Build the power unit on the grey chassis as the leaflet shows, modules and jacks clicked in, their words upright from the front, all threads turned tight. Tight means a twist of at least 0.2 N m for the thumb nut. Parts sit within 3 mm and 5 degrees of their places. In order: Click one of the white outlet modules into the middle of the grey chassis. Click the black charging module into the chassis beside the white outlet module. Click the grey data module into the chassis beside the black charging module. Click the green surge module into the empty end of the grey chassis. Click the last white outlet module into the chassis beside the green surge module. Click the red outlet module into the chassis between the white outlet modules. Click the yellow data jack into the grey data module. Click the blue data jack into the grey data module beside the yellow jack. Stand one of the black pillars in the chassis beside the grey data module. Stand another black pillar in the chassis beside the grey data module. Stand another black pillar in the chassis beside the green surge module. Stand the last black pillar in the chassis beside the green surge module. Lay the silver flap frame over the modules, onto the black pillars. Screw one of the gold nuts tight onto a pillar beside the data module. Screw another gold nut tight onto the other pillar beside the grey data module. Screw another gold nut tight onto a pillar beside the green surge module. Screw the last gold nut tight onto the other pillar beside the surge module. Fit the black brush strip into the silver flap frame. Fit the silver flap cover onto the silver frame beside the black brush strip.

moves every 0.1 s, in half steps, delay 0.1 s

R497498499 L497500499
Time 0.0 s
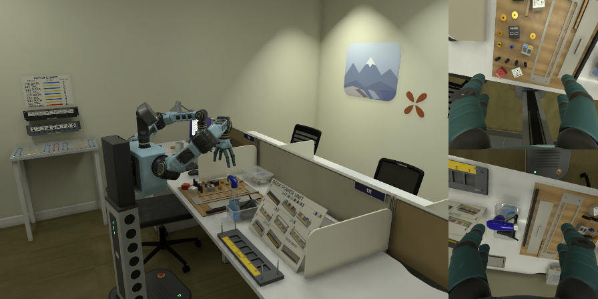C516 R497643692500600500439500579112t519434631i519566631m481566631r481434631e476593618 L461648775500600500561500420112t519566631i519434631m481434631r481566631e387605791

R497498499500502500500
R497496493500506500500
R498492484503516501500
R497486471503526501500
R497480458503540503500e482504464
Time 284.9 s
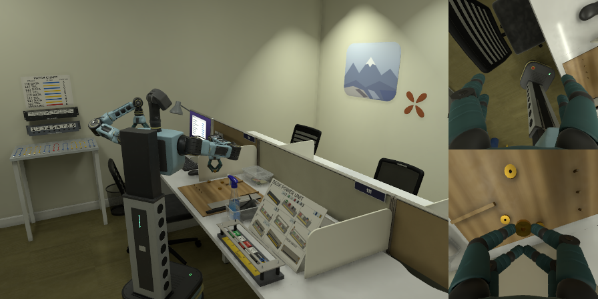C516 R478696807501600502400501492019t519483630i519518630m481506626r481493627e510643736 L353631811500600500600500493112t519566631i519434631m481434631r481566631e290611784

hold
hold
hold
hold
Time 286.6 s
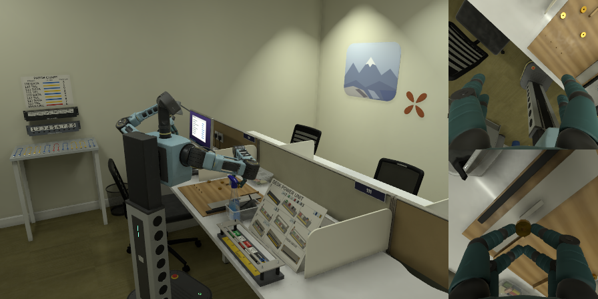C516 R519696734500600501403500526019t519483630i519518630m481506626r481493627e529643659 L405631785499600501592501460112t519566631i519434631m481434631r481566631e337611781

hold
hold
hold
hold
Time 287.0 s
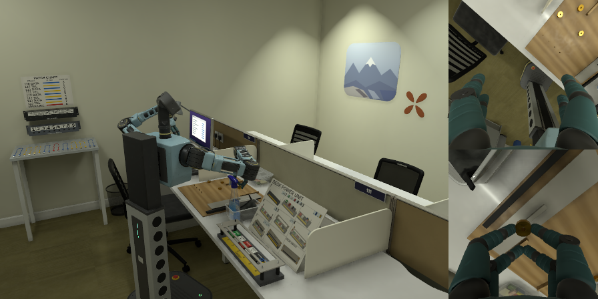C516 R520696734500600500404500527019t519483630i519518630m481506626r481493627e529643657 L406632786500600500591500459112t519566631i519434631m481434631r481566631e339611780

hold
hold
hold
R505482490
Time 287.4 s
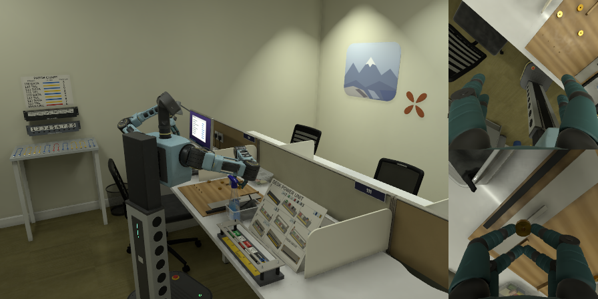C516 R520696733500600500404500527019t519483630i519518630m481506626r481493627e529643657 L407631785500600501591500459112t519566631i519434631m481434631r481566631e339611780

R511462474500502500500
R525440449500504500500
R538426427500506500500
R552414403500508500500
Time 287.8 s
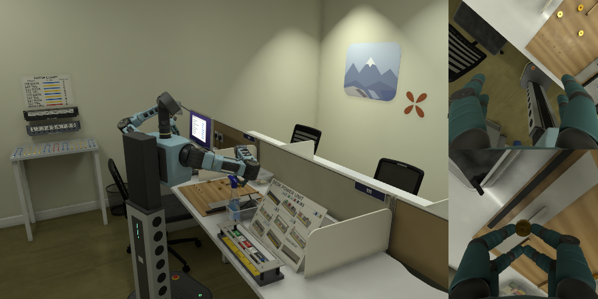C516 R522692730500600500404500528019t519483630i519518630m481506626r481493627e530642654 L406631785500600500591500459112t519566631i519434631m481434631r481566631e339611780

R563406386500510500500
R570400372498512501500
R573396367498512501500t500509497i500483493
R572394365498512501500
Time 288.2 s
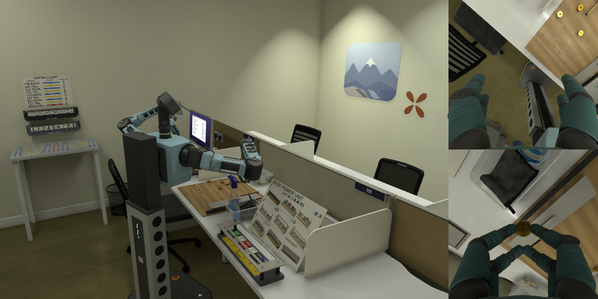C516 R530678714501600501405500532019t519483630i519518630m481506626r481493627e532635638 L407631785500600500591500459112t519566631i519434631m481434631r481566631e339611780

R572394365498510501500
R572396365498510501500
R571396363498512501500
R568402360498512501500
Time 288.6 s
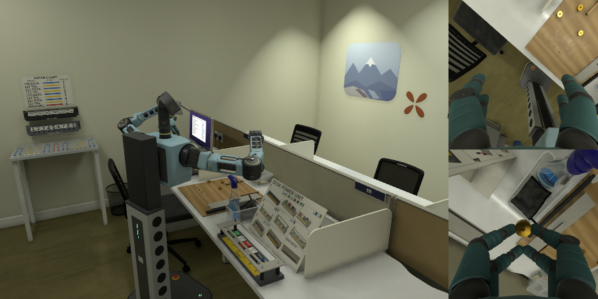C516 R542662694501600501407500538019t519483630i519517630m481506626r481493627e529627621 L407631785500600500591500459112t519566631i519434631m481434631r481566631e339611780

R563408353498512501500
R555422343498512501500
R547436334498512501500
R535458325497512499500
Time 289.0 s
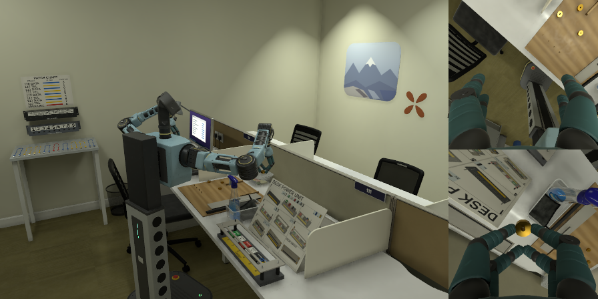C516 R552648672500600501410500544019t519483630i519517630m481506626r481493627e523622607 L407631785500600500591500459112t519566631i519434631m481434631r481566631e339611780

R523478322497510499500e410474406
R512500320497510499500
R501520320498512501500e381458415
R491540321498512501500e372452425
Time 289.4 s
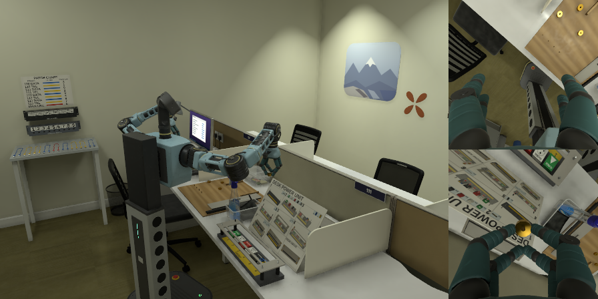C516 R557644645500600501413500549019t519483630i519517630m481506626r481493627e509617592 L407631784500600500591500459112t519566631i519434631m481434631r481566631e339611780

R484554326498512501500
R478568333499512498500
R472578339499512498500
R469586343499512498500
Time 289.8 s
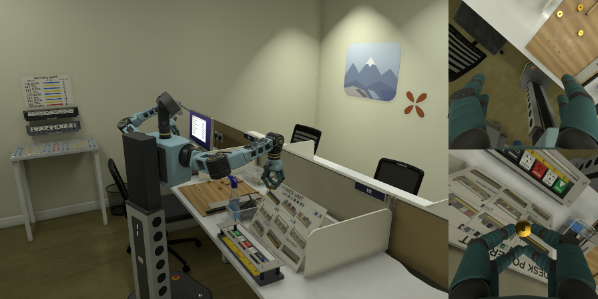C516 R555651619500600501416499554019t519483630i519517630m481506626r481493627e490611581 L407631784500600500591500459112t519566631i519434631m481434631r481566631e339611780

R467590343497512499500
R466592346498512501500
R466592346498512501500
R467592348498512501500
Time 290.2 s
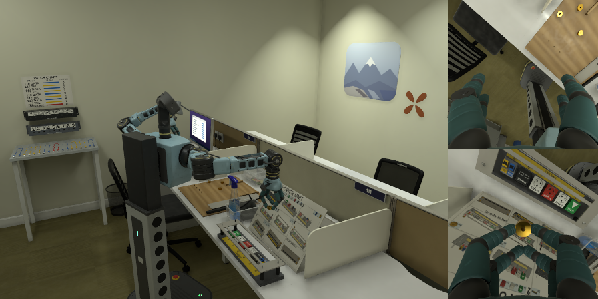C516 R550665594500600501420500560019t519483630i519517630m481506626r481493627e476611578 L407631784500600501591500459112t519566631i519434631m481434631r481566631e339611780

R469592347497510499500
R468592351497510499500
R470588357497510499500
R473580375497510499500
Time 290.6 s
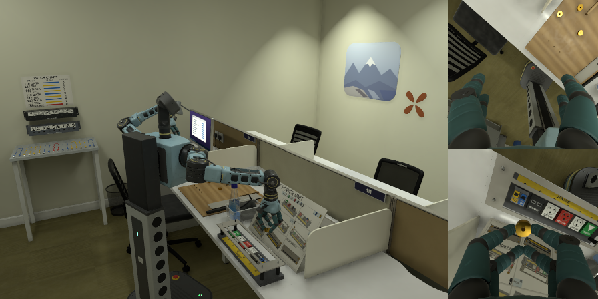C516 R545680571500600501423499564019t519483630i519517630m481506626r481493627e470614576 L407631784500600501591500459112t519566631i519434631m481434631r481566631e339611780

R478570395496508500500
R483560423
R490548446
R495532470
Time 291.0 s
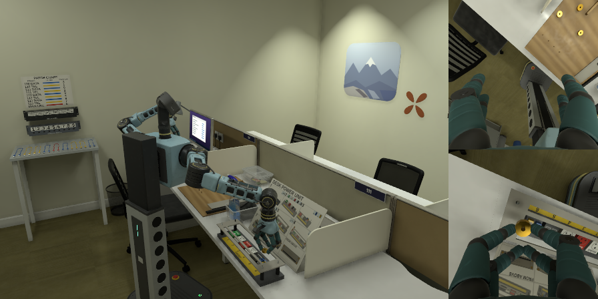C516 R541692553500600501426499568019t519483630i519517630m481506626r481493627e471619576 L407631784500600501591500459112t519566631i519434631m481434631r481566631e339611780

hold
hold
hold
hold
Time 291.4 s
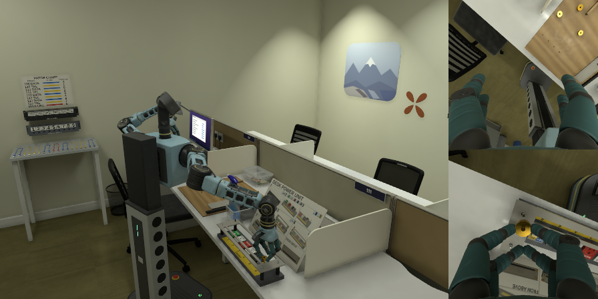C516 R541696549500600500426500568019t519483630i519517630m481506626r481493627e472621576 L407631784500600501591500459112t519566631i519434631m481434631r481566631e339611780

hold
hold
R499498503
R500498504
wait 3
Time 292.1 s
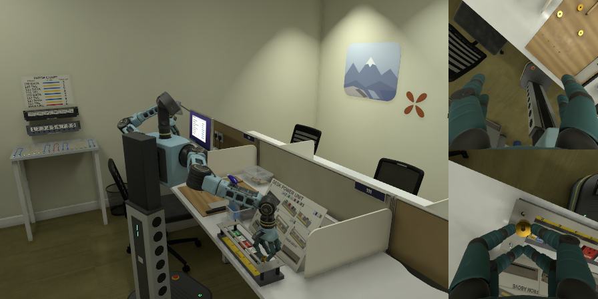C516 R541696549500600500426500568019t519483630i519517630m481506626r481493627e472621576 L407631784500600501591501459112t519566631i519434631m481434631r481566631e339611780

R492506497500490500500
R487514494500478500500
R481522490500470500500
R479522491500468500500
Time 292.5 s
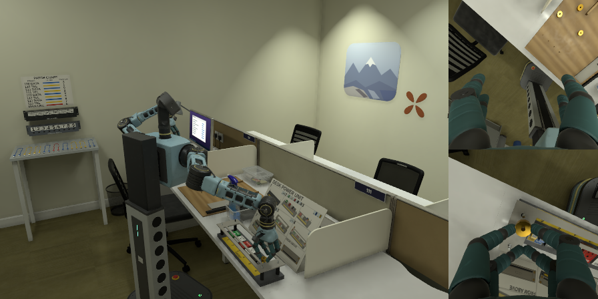C516 R540697549500600500422500563019t519483630i519517630m481506626r481493627e472621576 L407631784500600501591500459112t519566631i519434631m481434631r481566631e339611780

R484520493500476500500
R492516497
R496514500
R498512501
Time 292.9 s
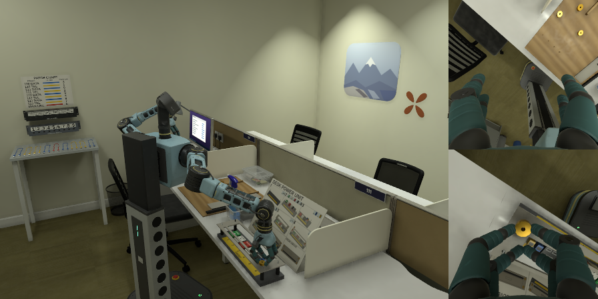C516 R538700548500600500415500553019t519483630i519517630m481506626r481493627e470622576 L407631784500600501591500459112t519566631i519434631m481434631r481566631e339611780

R498512501
R498512501
hold
hold
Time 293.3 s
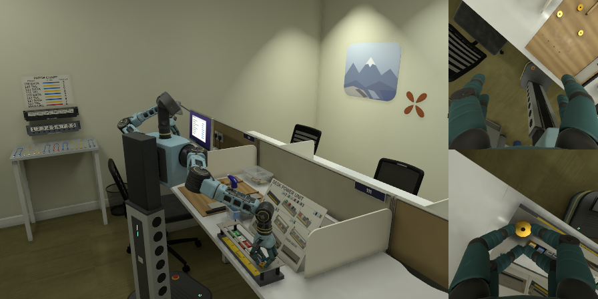C516 R538703548500600500415500553019t519482630i519517630m481506626r481493627e471623576 L407631784500600501591500459112t519566631i519434631m481434631r481566631e339611780

R498500501
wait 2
R502500499500516500500
R504500499500536500500
R507500495500564500500
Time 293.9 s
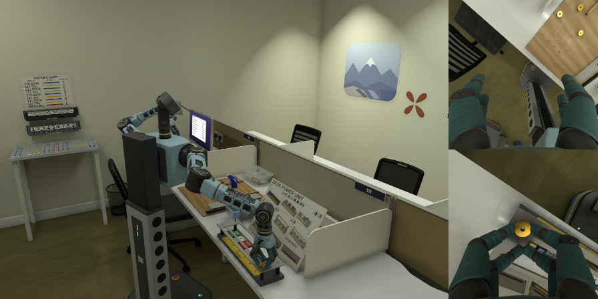C516 R538703548500600500416500554018t519482630i519517630m481506626r481493627e471624576 L407631784500600501591500459112t519566631i519434631m481434631r481566631e339611780

R509500490500590500500e510510503
R509500486502616499500e518506502
R508500482502636499500e516508502
R505500479500650500500
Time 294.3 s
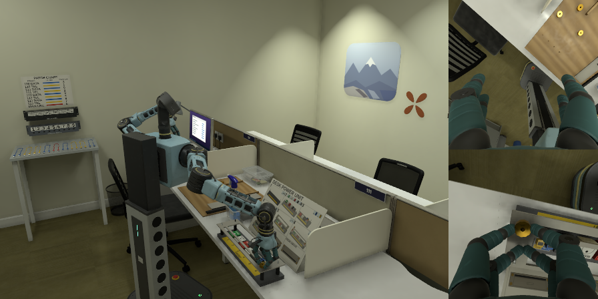C516 R539703546500600500444500583018t519482630i519517630m481506626r481493627e473624576 L407631784500600501591500459112t519566631i519434631m481434631r481566631e339611780

R502500478500656500500
R496500478500658500500
R491500478500660500500
R486500480500660500500
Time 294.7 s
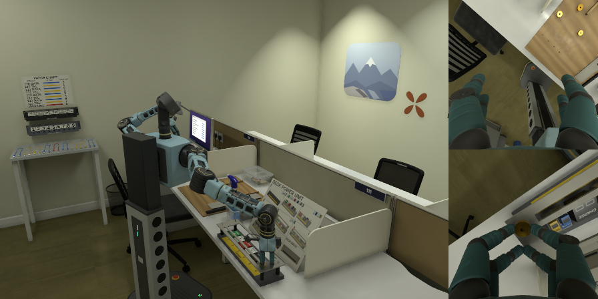C516 R540703543500600500521500598018t518482630i519517630m481506626r481493627e475625577 L407631784500600501591500459112t519566631i519434631m481434631r481566631e339611780

R483500483500660500500
R478500487500660500500
R476500492500660500500
R475500497500660500500
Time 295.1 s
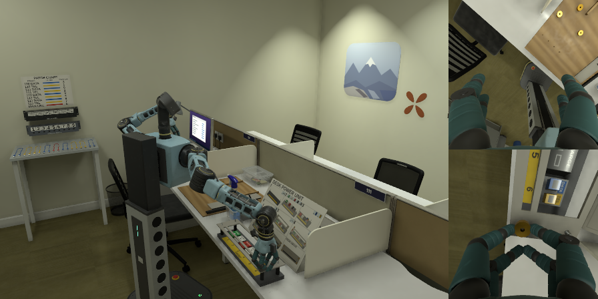C516 R538703540500600500588500548018t518482630i519516630m481506626r481493627e475624577 L407631784500600501591500459112t519566631i519434631m481434631r481566631e339611780

R475500501500658500500
R475500508500658500500
R476500511500658500500
R479500519500660500500
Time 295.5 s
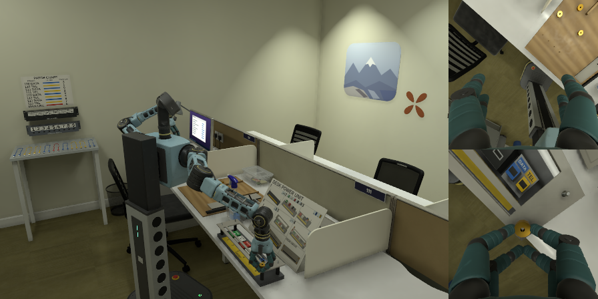C516 R534703539500600500594500466018t518482630i519516630m481506626r481493627e473621576 L406631784500600501591500459112t519566631i519434631m481434631r481566631e339611780

R483500522500660500500
R488500524500660500500e494466502
R493500526500660500500
R499500526500658500500
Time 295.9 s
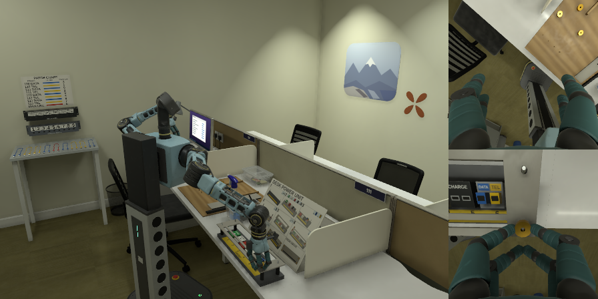C516 R531703542500600500536500407018t518482630i519517630m481506626r481493627e470617576 L406631784500600501591501459112t519566631i519434631m481434631r481566631e339611780

R504500526500658500500
R509500524500658500500
R513500523500660500500
R518500519500660500500
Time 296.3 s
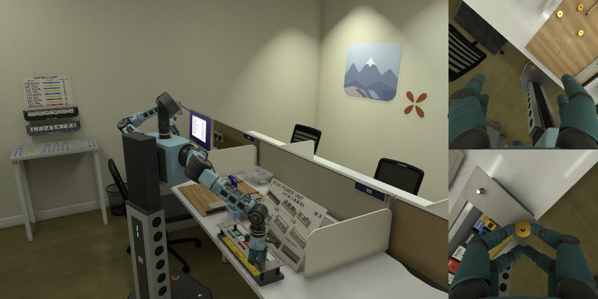C516 R531703546500600500454500411018t518482630i519517630m481506626r481493627e472612577 L406631784500600501591500459112t519566631i519434631m481434631r481566631e339611780

R520500514500656500500
R519500510500634500500
R515500505500606500500
R510500503500568500500
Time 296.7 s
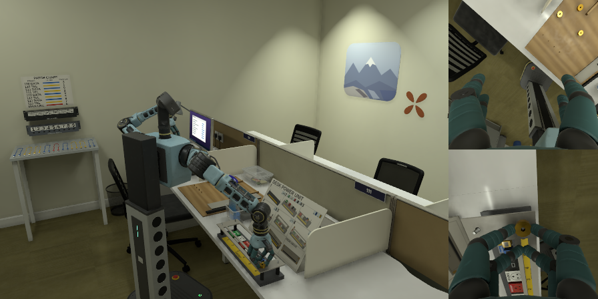C516 R534703548500600500403500474018t518482630i519517630m481506626r481493627e476608578 L406631784500600501591500459112t519566631i519434631m481434631r481566631e339611780

hold
hold
hold
hold
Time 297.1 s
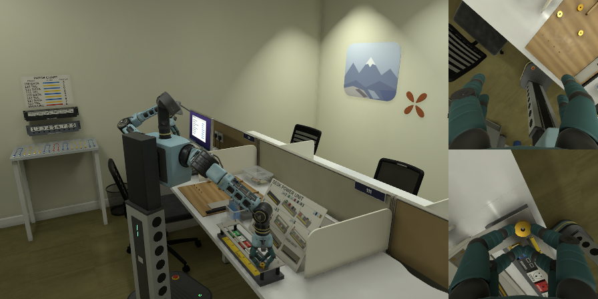C516 R535703548500600500400500503018t519482630i519517630m481506626r481493627e479607579 L407631784500600501591500459112t519566631i519434631m481434631r481566631e339611780

hold
R498500501500498500500t500505498i500492497m500498499r500502499
R498500501500494500500t500500501i500501500m500499500r500499500
R496500501500488500500t500498500i500502500m500502500r500498500
R494500500500476500500t500496500i500504500m500504500r500496500
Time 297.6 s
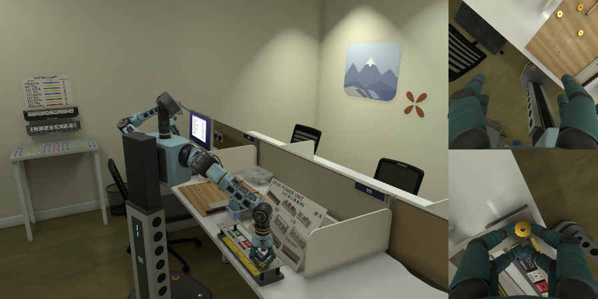C516 R535703548500600500400500502021t519481630i519518630m481507627r481492627e479607579 L407631784500600501591500459112t519566631i519434631m481434631r481566631e339611780

R491500499500456500500m500504500
R489498498500430500500
R485496495502398499500m500508502r500492502
R481496490500372500500i500501500m500510503r500490503
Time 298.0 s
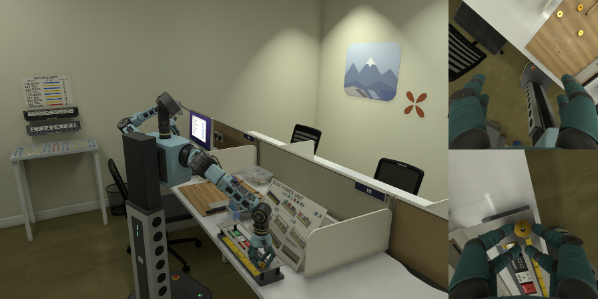C516 R534703548500600500403500477027t519478630i519521630m481510627r481489627e477608578 L407631784500600501591501459112t519566631i519434631m481434631r481566631e339611780

R482496486500354500500t500499501i500502501m500510504r500490504
R482498481500344500500m500508503r500493503
R487498477500340500500r500495502
R491500476500340500500
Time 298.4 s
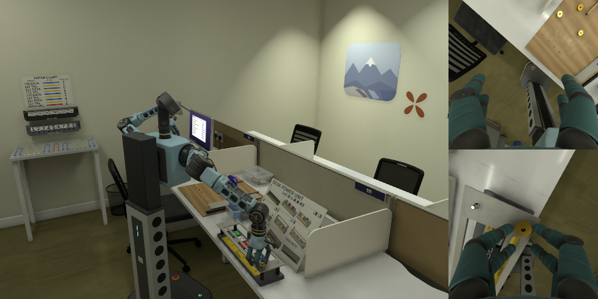C516 R532703546500600500446500416030t519477631i519523631m481521631r481479631e473611577 L407631784500600501591500459112t519566631i519434631m481434631r481566631e339611780

R497500475500340500500m500502500r500498500
R501500476500340500500
R507498478500338500500
R512498480500338500500
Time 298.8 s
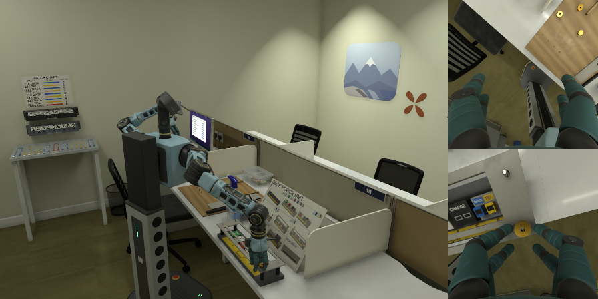C516 R531703542500600500528500404030t519477631i519523631m481523631r481477631e471616576 L407631784500600501591500459112t519566631i519434631m481434631r481566631e339611780

R517498483500338500500
R520500486500340500500
R522500491500340500500
R522500496500340500500
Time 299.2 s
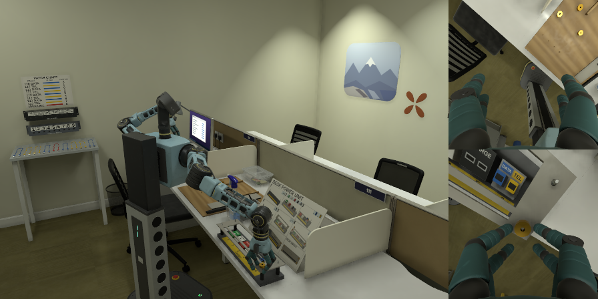C516 R534703539500600500591500459030t519477631i519523631m481523631r481477631e472620576 L407631784500600501591500459112t519566631i519434631m481434631r481566631e339611780

R524500501499338498500
R524498506499340498500
R522498513499340498500
R519498516500340500500
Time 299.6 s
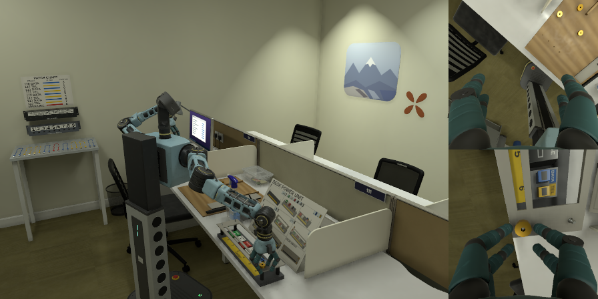C516 R537703539500600500591500542030t519477631i519523631m481523631r481477631e475624576 L407631784500600501591500459112t519566631i519434631m481434631r481566631e339611780

R514500520498338501500
R509500524498338501500
R506500526499340498500
R499498526500340500500
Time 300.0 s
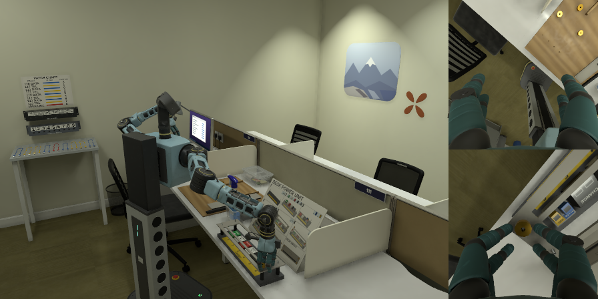C516 R540703542500600500527500596030t519477631i519523631m481523631r481477631e476625577 L407631784500600501591501459112t519566631i519434631m481434631r481566631e339611780

R494498524500340500500
R490498523500344500500
R488498520500366500500
R489498515500394500500
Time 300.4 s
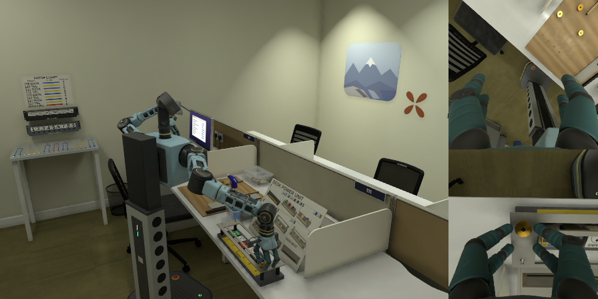C516 R539703546500600500446500584030t519477631i519523631m481523631r481476631e473625576 L407631784500600501591501459112t519566631i519434631m481434631r481566631e339611780

R490498508500432500500
R495500504
hold
hold
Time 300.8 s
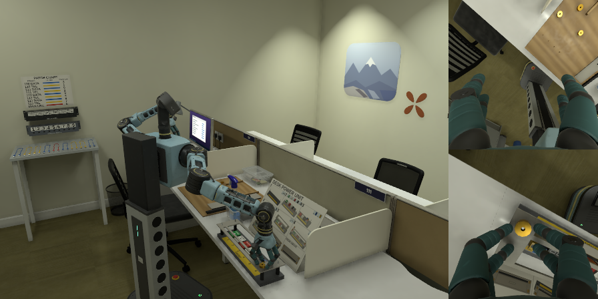C516 R538703548500600500418500558030t519477631i519523631m481523631r481476631e471625576 L407631784500600501591501459112t519566631i519434631m481434631r481566631e339611780

hold
hold
R498498501500502500500t500505500i500495500m500496500r500505500
R500498500500506500500
R500498500500512500500t500505500i500495500m500496500
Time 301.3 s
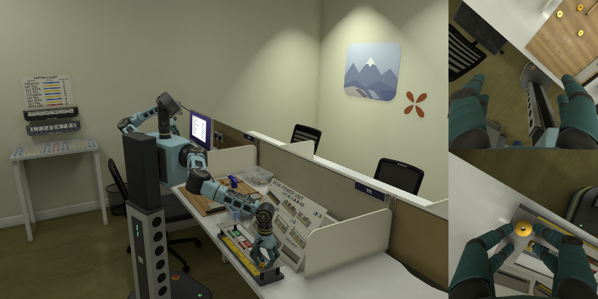C516 R538703548500600500418500557026t519479631i519522631m481522631r481478631e471625576 L407631784500600501591500459112t519566631i519434631m481434631r481566631e339611780

R501498497500524500500t500501500i500495500m500496500r500505500
R504500494500544500500i500499500m500496500r500505500
R505500492500570500500m500496500
R508500486500602500500t500504499i500495498m500497499r500503499
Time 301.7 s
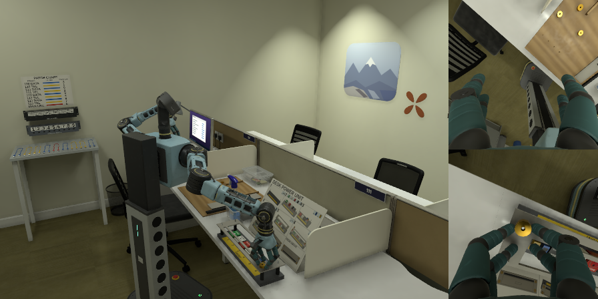C516 R539703547500600500427500569022t519481631i519519631m481517631r481484631e472625576 L407631784500600501591500459112t519566631i519434631m481434631r481566631e339611780

R508500482500630500500t500508498i500488496m500491497r500508497
R507498478500648500500t500512496i500482493m500486494r500514494
R504498477500656500500t500512495i500481493m500486494r500514494
R497498475500658500500t500513495i500480492r500511495
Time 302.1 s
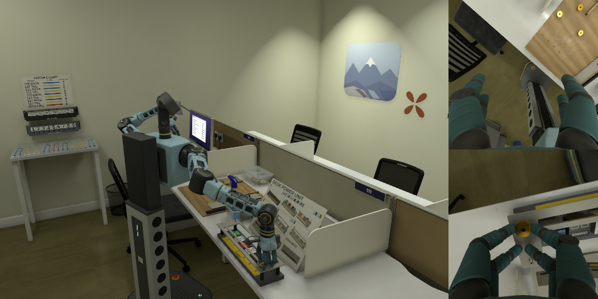C516 R540703544500600500486500599019t518483631i519517631m481508627r481493628e474625576 L407631784500600501591500459112t519566631i519434631m481434631r481566631e339611780

R493498477498660501500r500507497
R488498479498660501500
R482498481498662501500
R479498485500662500500
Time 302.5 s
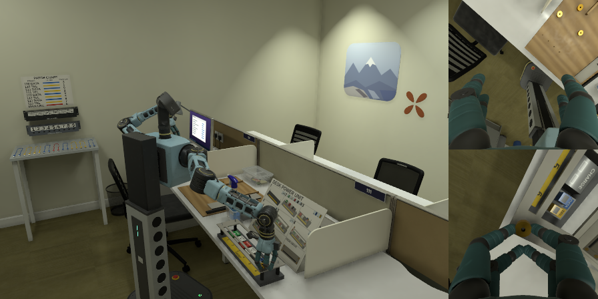C516 R539703541500600500565500576018t518483631i519517631m481507627r481495627e476625577 L407631784500600501591500459112t519566631i519434631m481434631r481566631e339611780

R477498490500662500500
R474498495500660500500
R475498501500660500500
R474498506500660500500e482474498
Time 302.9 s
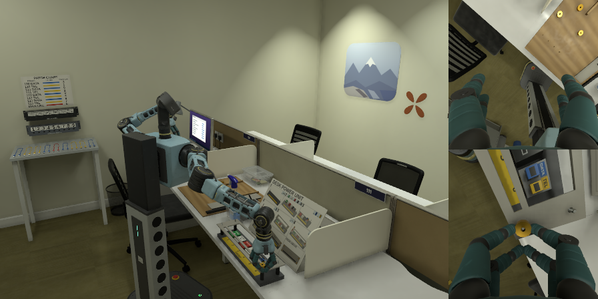C516 R535703539500600500600500500018t518483631i519517631m481507627r481495627e474623576 L407631784500600501591500459112t519566631i519434631m481434631r481566631e339611780

R476498511500662500500
R479498517500662500500
R482498520500662500500
R487498522500662500500
